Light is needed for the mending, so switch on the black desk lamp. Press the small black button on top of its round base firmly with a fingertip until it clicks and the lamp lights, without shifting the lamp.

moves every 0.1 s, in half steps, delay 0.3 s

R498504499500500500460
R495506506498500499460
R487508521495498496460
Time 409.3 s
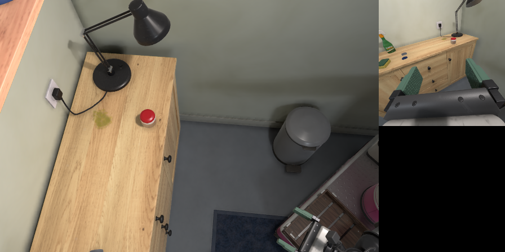C565 R563749283417507555555491583094e623751267

R479512540492498494460
R469516558489498491460
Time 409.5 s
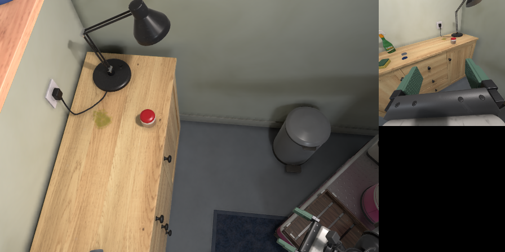C565 R563749284417507555555491583061e623751267

R461520574485496487460
R452522593480496486479
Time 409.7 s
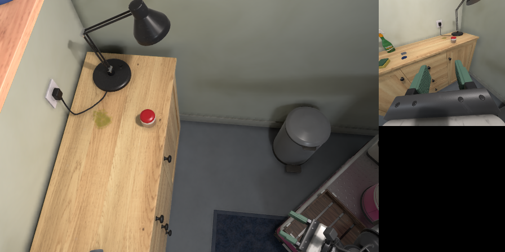C565 R561750288417510555554492584053e622750271

R449524603477496483500
R445526605477496483500
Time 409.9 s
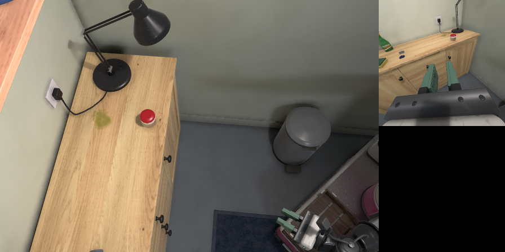C565 R558752295417516553553494585013e619749278

R444526602477498483500
R443526604476498485500
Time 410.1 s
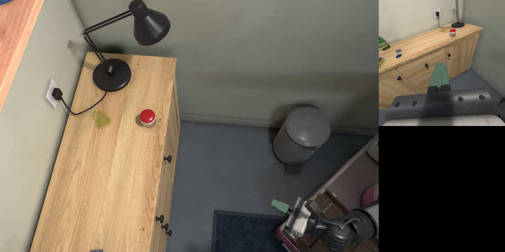C565 R553754305417525550551498586000e614747288

R444524602476500485500
R443524604476500485500
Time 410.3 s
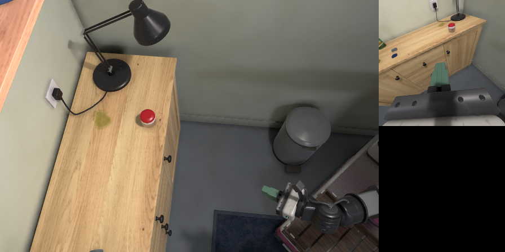C565 R547756316418534547550502586000e609746298

R443524601478502486500
R440524601476502488500
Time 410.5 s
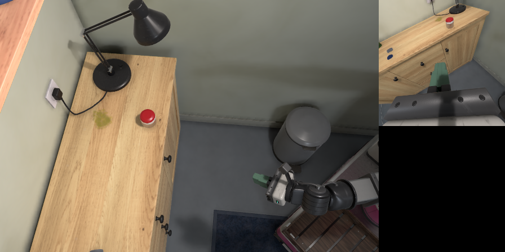C565 R542759326420542543550507586000e603744308

R440524598476504488500
R438522600476504488500
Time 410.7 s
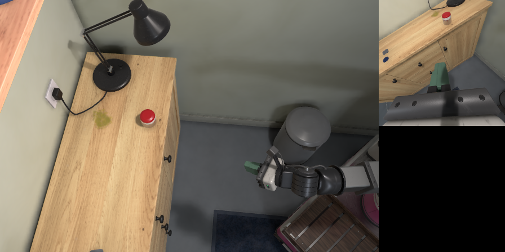C565 R536761337422549540551511585000e597743318

R438522600475508489500
R438522600475510492500
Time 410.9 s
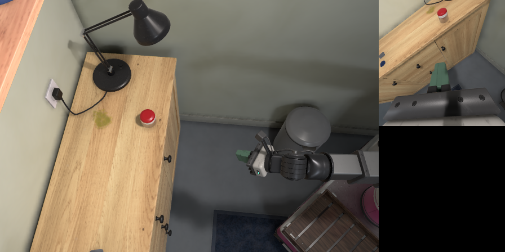C565 R530763347425555536552517584000e590742329

R437522599477512496500
R435522597477514499500
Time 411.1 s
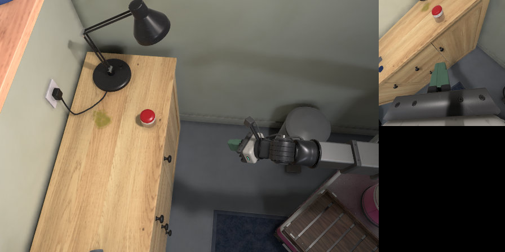C565 R524765357428561532554522581000e582741339

R433522598480514502500
R431520596485512503500
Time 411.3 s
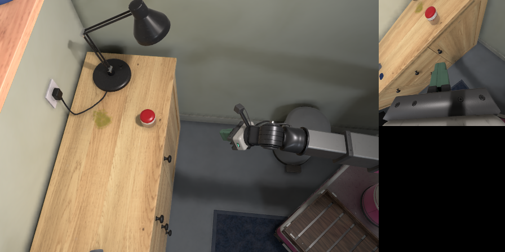C565 R518767367430565529558528577000e575741349

R431518596492508503500
R430518595
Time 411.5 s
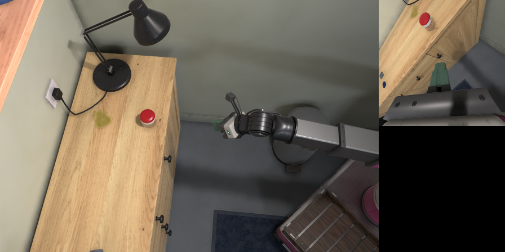C565 R511769377431567528561534571000e568742359

R428518594
R427518592
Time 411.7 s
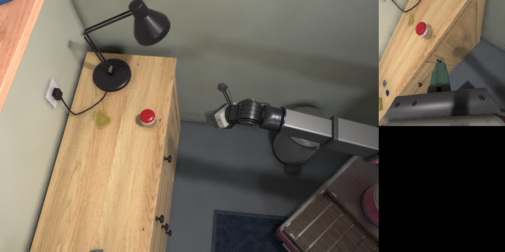C565 R504771387431567527563537568000e561743368

R424516593
R422518589
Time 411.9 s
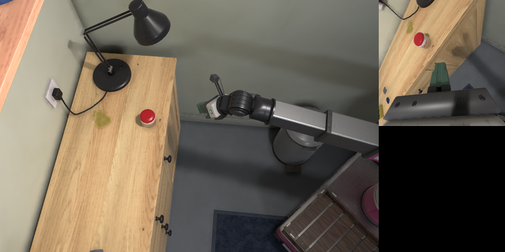C565 R497773397431567527563537568000e553744377

R420518587
R419518586500502500500
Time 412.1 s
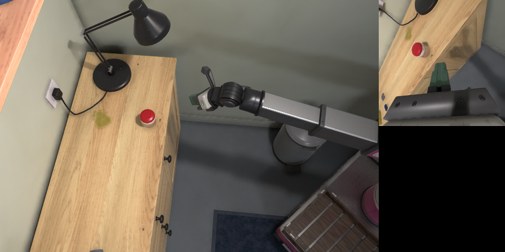C565 R490774407431567527563537568000e546746386

R416516586
R414516582
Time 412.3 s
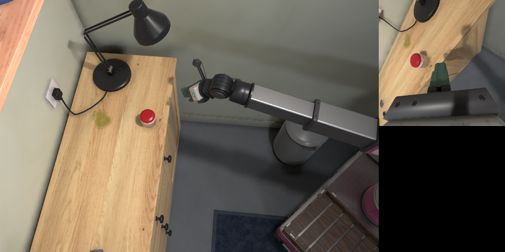C565 R482776416431567527563537568000e538747394

R413514581
R410516578
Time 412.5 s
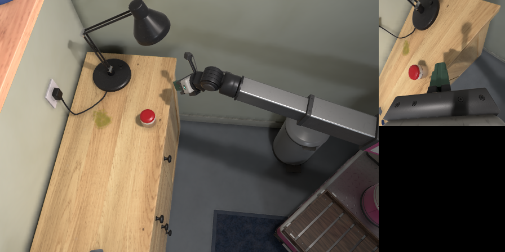C565 R474778425431567528564537567000e529748402

R407516573
R403516570
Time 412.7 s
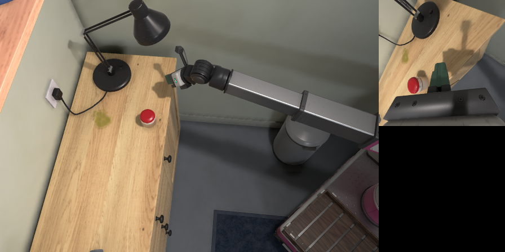C565 R465779433431567528564537567000e520749410

R402514566
R399512563
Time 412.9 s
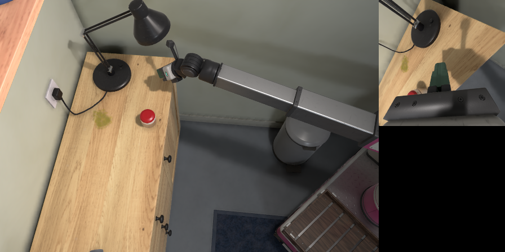C565 R456781441431567528564537567000e511751418

R405510553
R416508544
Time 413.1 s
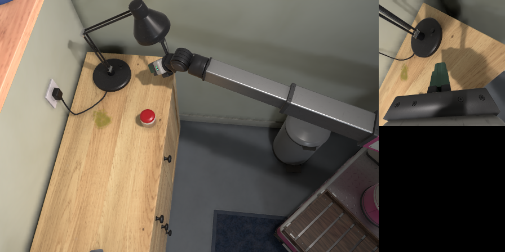C565 R446782448431567528564537567000e501752425

R433508529
R451506521
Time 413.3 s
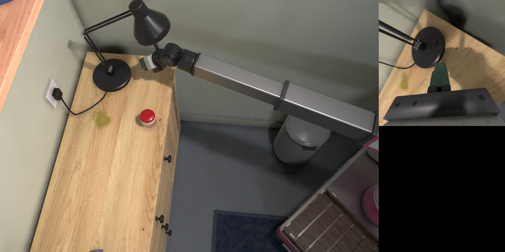C565 R436783454431567528564537567000e491753431

R471504509
R487502502
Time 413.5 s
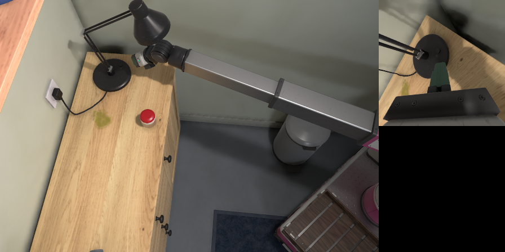C565 R429784458431567528564537567000e484753434

hold
hold
